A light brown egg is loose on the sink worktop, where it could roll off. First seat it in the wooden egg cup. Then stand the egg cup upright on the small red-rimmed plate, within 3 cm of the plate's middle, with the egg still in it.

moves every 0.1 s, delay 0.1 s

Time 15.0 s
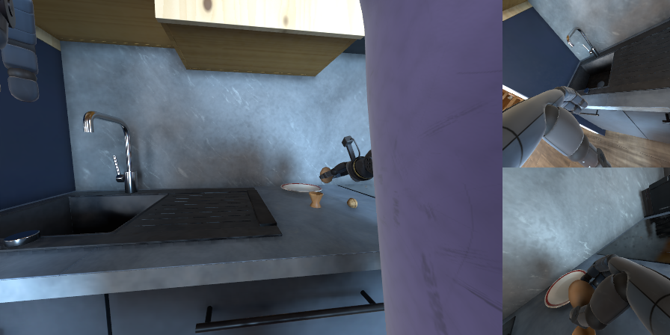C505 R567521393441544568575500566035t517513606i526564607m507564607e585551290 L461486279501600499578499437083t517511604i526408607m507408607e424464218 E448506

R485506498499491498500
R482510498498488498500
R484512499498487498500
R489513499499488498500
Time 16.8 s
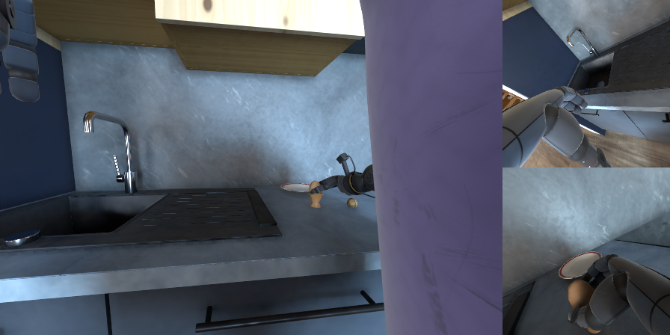C505 R558533392427548549556500583040t517510606i526566607m507566607e591549287 L461486279501600499578499437083t517511604i526408607m507408607e424464218 E448506

Rt499488499i500512500m500516499
Rt500494500i500508500m500510500
R500498498500500499500t500500499m500502500
R500501499498497496500t500503500
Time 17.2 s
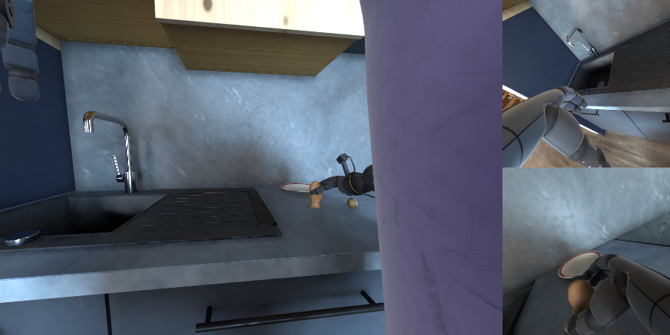C505 R558534392428549549556500583063t517500606i526579607m507579607e591549287 L461486279501600499578499437083t517511604i526408607m507408607e424464218 E448506

R500504499497493491500
R500507500495490488500
R499508500494490487500e522481512
R498507500495489486500
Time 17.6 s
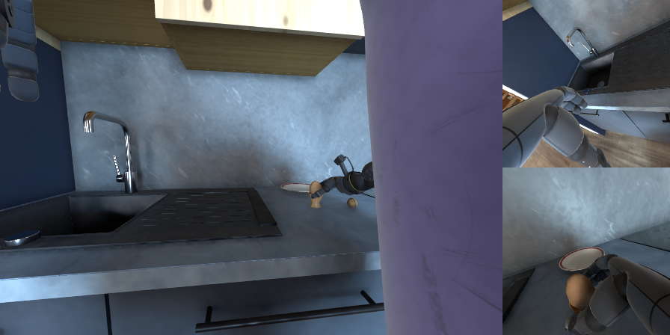C505 R558537392430561538547498588060t517502605i526578607m507578607e596545289 L461486279501600499578499437083t517511604i526408607m507408607e424464218 E448506

R499506499494489486500
R499505500494489486500
R498504500494489486500
R499502500495490487500
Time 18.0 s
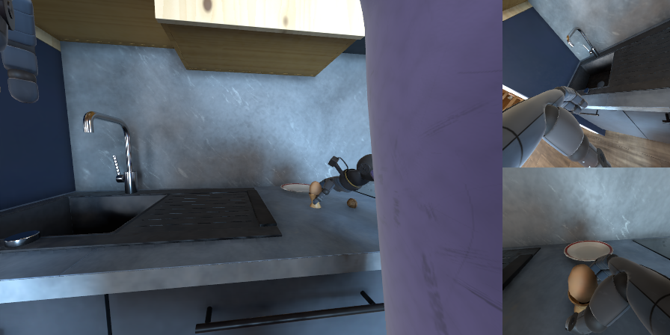C505 R558541392440577521531498595060t517502605i526578607m507578607e604537295 L461486279501600499578499437083t517511604i526408607m507408607e424464218 E448506

R499500500496492490500
R499500499498495494500
hold
hold
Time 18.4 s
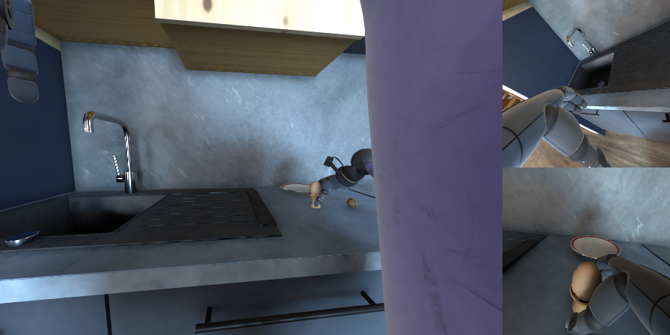C505 R558542392448585512521499598060t517502605i526578607m507578607e607531300 L461486279501600499578499437083t517511604i526408607m507408607e424464218 E448506

R501497498500500500500
hold
R500498499t500505500i500495500m500495500
hold
Rt500505500
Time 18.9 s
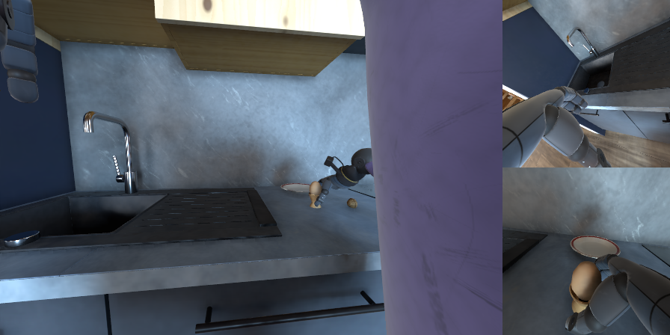C505 R558542392448585511521500598059t517503606i526577607m507577607e607531300 L461486279501600499578499437083t517511604i526408607m507408607e424464218 E448506

Rt500505500i500495500m500495500
Rt500505500i500495500m500495500
Ri500495500m500495500
Rt500504500i500495500m500495500
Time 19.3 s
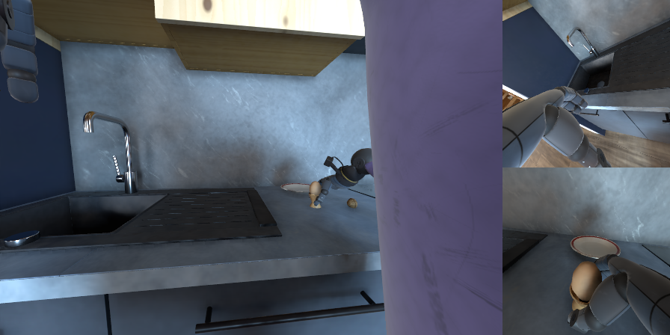C505 R558542392448585511521500598045t517510606i526570607m507570607e607531300 L461486279501600499578499437083t517511604i526408607m507408607e424464218 E448506

Rt500504500i500495500m500495500
Rt500504500i500494500m500494500
Rt500504500i500494500m500494500
Rt500504500i500494500m500494500
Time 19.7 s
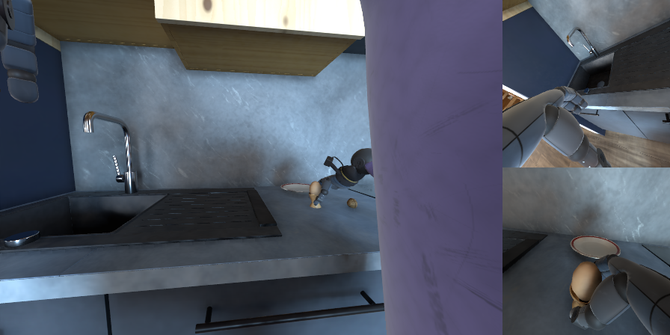C505 R558542392448585511521500598036t517514606i526565607m507565607e607531300 L461486279501600499578499437083t517511604i526408607m507408607e424464218 E448506

Rt500504500i500494500m500494500
Rt500504500i500494500m500494500
Rt500501500i500494500m500499500
Rt500499500i500494499
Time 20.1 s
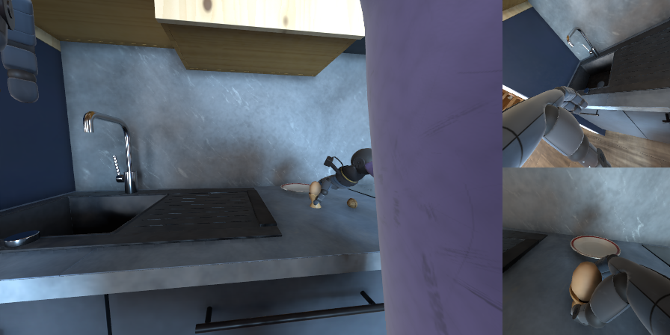C505 R558542392448585511521500598026t517517606i526558607m507558607e607531300 L461486279501600499578499437083t517511604i526408607m507408607e424464218 E448506

Ri500493499m500501499
hold
hold
hold
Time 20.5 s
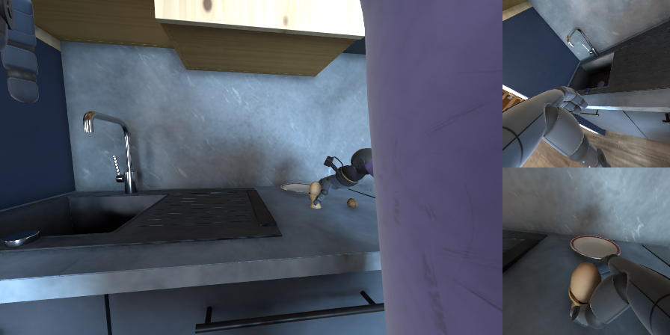C505 R558542392448585511521500598026t517515606i526557607m507557607e607531300 L461486279501600499578499437083t517511604i526408607m507408607e424464218 E448506

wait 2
Rt500504499i500498499m500498499
Rt500508499i500495498m500497499
Rt500512498i500493497m500496498
R500497498t500512498i500492497
R500490498m500496499
R500481499
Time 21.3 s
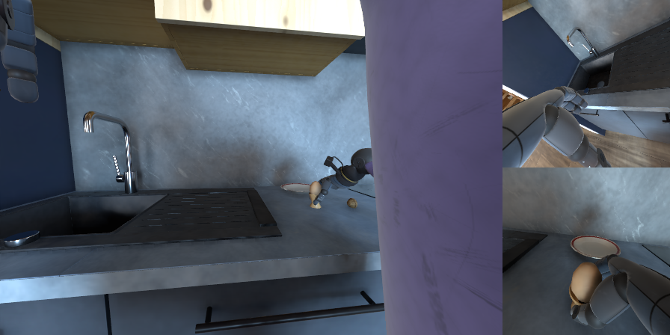C505 R558542392448585511521500598024t517517605i526556606m507556606e607531300 L461486279501600499578499437083t517511604i526408607m507408607e424464218 E448506

R500471503500502500500
R500467507500505500500
R501470519500507500500
R502479530500509500500
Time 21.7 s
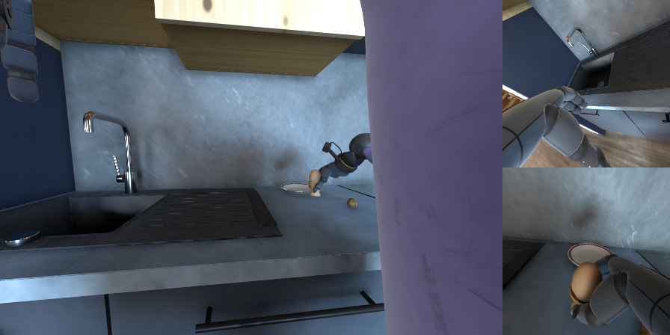C505 R558530397449585514527500596024t517517605i526556606m507556606e606525307 L461486279501600499578499437083t517511604i526408607m507408607e424464218 E448506

R503489537500510500500
R503496539500511500500
R504499540501512500500
R504499539501512500500
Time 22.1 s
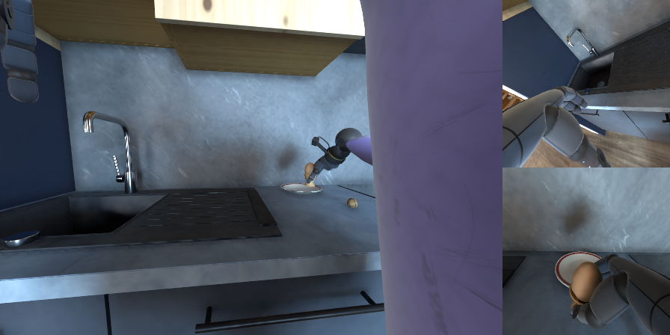C505 R559528414452585522542500591024t517517605i526556606m507556606e602516318 L461486279501600499578499437083t517511604i526408607m507408607e424464218 E448506

R504500537501512501500
R504501535501511501500
R505503532500510500500e479480521
R506503529500510500500e475486519
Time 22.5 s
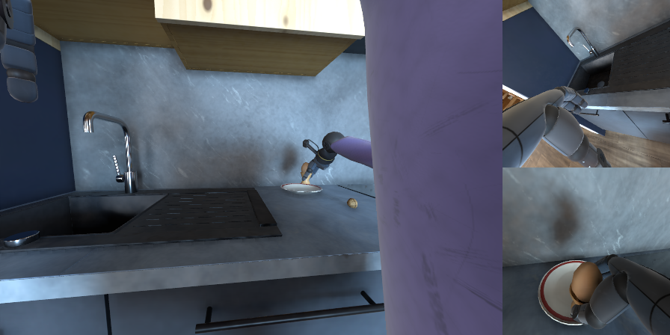C505 R560529430456585529555501583023t517517605i526556606m507556606e594507328 L461486279501600499578499437083t517511604i526408607m507408607e424464218 E448506

R506503526501510500500
R503505524501510500500
R502506522500509500500
R500505516500508500500
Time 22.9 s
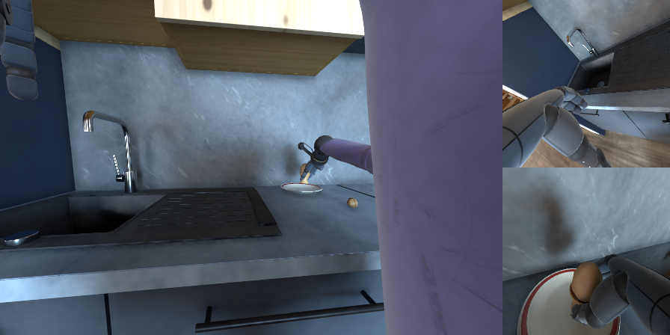C505 R562531442460585535566501575023t517517605i526556606m507556606e581504335 L461486279501600499578499437083t517511604i526408607m507408607e424464217 E448506

R499502510500506500500
R499500504
R500498499501501500500
R500499497
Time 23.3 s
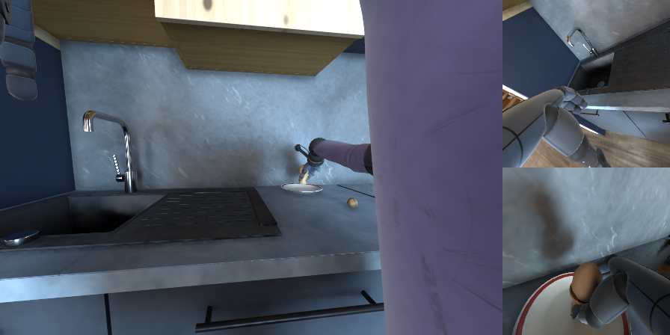C505 R562532446462585537570501571023t517517605i526556606m507556606e574502337 L461486278501600499578499437083t517511604i526408607m507408607e424464217 E448506

hold
R499499498
R498504498
R497510498
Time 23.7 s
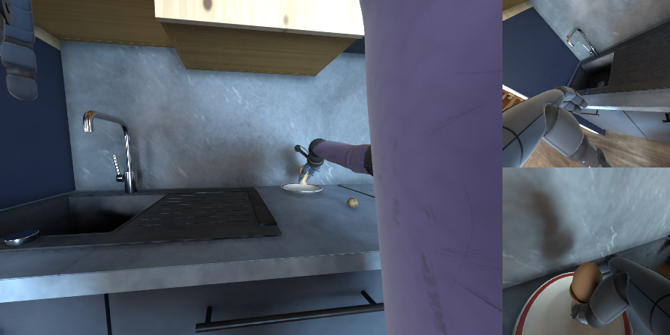C505 R561533446462585537570500571023t517517605i526556606m507556606e574502337 L461486279501600499578499437083t517511604i526408607m507408607e424464217 E448506

R497513498500501500500
R497512499
R497509499
R498507498
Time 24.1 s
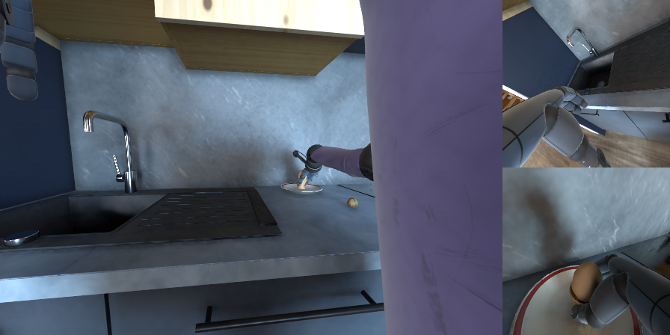C505 R560539446462585537571500571023t517517605i526556606m507556606e571503337 L461486279501600499578499437083t517511604i526408607m507408607e424464217 E448506

R499504498
R500503498
hold
R500501497
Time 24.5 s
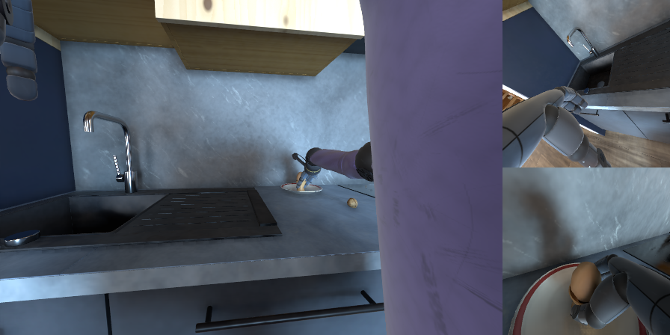C505 R560540447463585538571500571023t518517605i526556606m507556606e570503337 L461486279501600499578499437083t517511604i526408607m507408607e424464218 E448506

hold
R500501497
Rt499508499i500494498m500497499
Rt500503500i500498500m500499500
Rt500499500i500501500m500501500
Rt500497500i500504500m500504500
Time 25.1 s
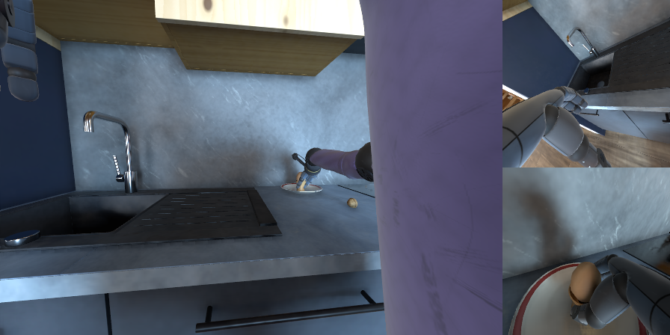C505 R560540447463585538571500571024t517516606i526556606m507556606e570503337 L461486279501600499578499437083t517511604i526408607m507408607e424464218 E448506

Rt500495500i500506500m500506500
Rt499484499i500519500m500521499
Rt499482499i500521500m500520500
Rt499490500m500517500
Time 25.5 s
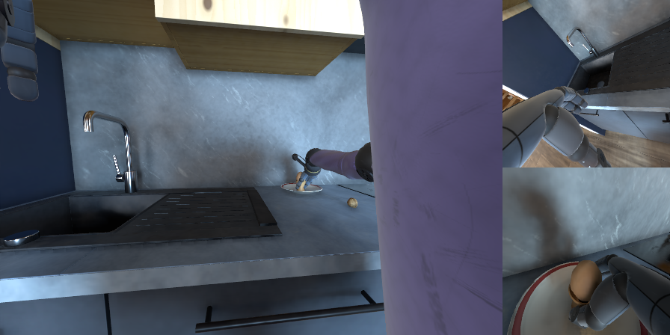C505 R560541446463585537571500571046t517506606i526568607m507568607e570504337 L461486279501600499578499437083t517511604i526408607m507408607e424464218 E448506

hold
hold
R501497497m500501500
R501491496
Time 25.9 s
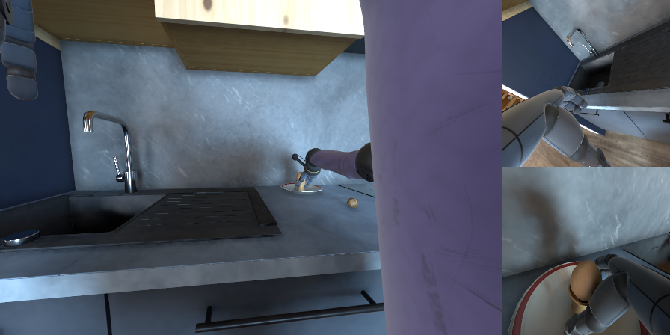C505 R560541446463585537571500571065t516499606i526580607m507580607e570504337 L461486279501600499578499437083t517511604i526408607m507408607e424464218 E448506

R503483494
R504474492
R506468490
R505461485
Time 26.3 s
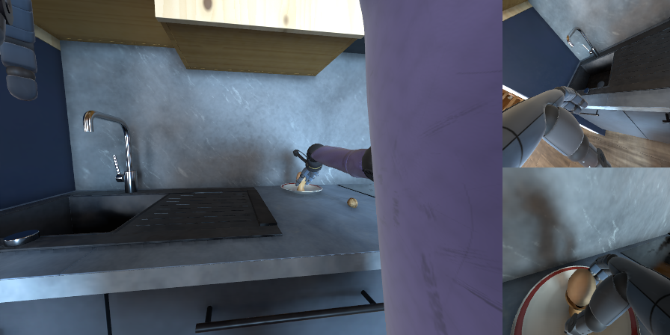C505 R561535445463585538571500570065t516500606i526580607m507580607e574504336 L461486279501600499578499437083t517511604i526408607m507408607e424464218 E448506

R505457480
R504457472e534491490
R502461467500499500500
R499466465
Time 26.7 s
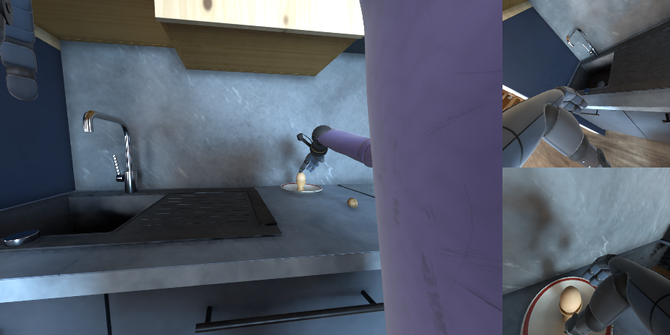C505 R563519437463585538571500570065t516500606i526580607m507580607e586502333 L461486279501600499578499437083t517511604i526408607m507408607e424464217 E448506

R497473467500499500500
R497480473
R499486480
R500493488
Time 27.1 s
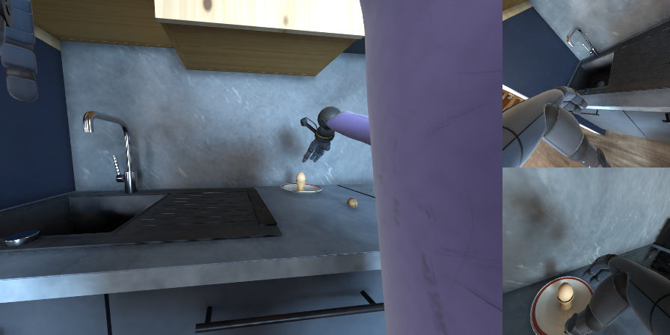C505 R563508425463585538571500570065t516500606i526580607m507580607e598498329 L461486279501600499578499437083t517511604i526408607m507408607e424464218 E448506

R501497494
hold
hold
hold
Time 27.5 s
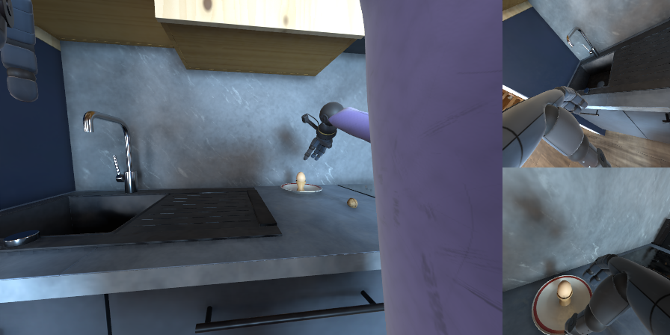C505 R563507422463585537571500570065t516500606i526580607m507580607e598500328 L461486279501600499578499437083t517511604i526408607m507408607e424464218 E448506

hold
hold
hold
hold
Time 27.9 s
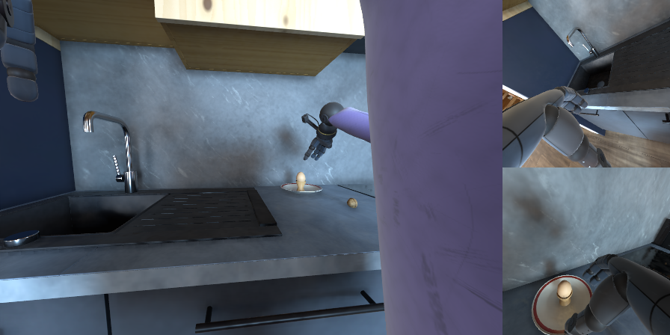C505 R563507422463585537571500570065t516500606i526580607m507580607e598500328 L461486279501600499578499437083t517511604i526408607m507408607e424464218 E448506

hold
hold
hold
hold
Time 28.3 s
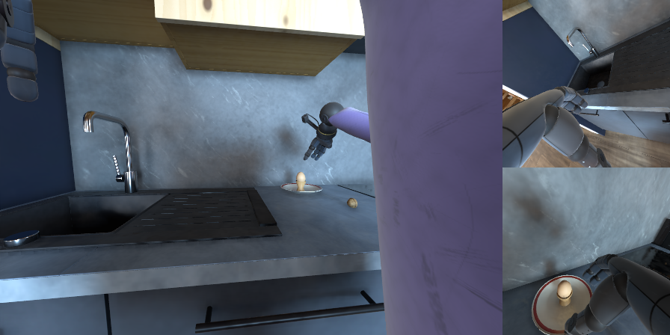C505 R563507422463585537571500570065t516500606i526580607m507580607e598500328 L461486279501600499578499437083t517511604i526408607m507408607e424464218 E448506

done
